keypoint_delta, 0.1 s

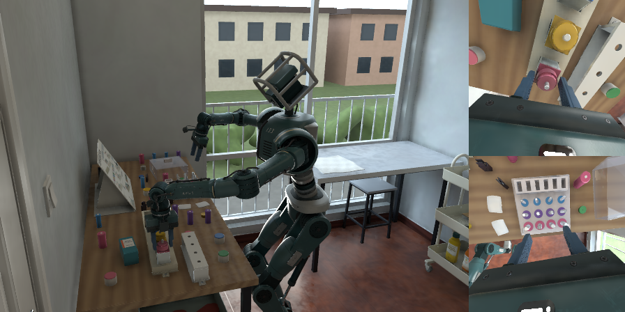R -202 653 1933, -26 96 1, -42 -13 90, 62. L -253 754 1226, 0 100 1, 92 0 39, 48. Base. Camera 853, 0 32 95, 100 -1 0

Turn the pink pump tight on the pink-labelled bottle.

R500500500500500500500500500 L500500501481501524519501473 B500500500
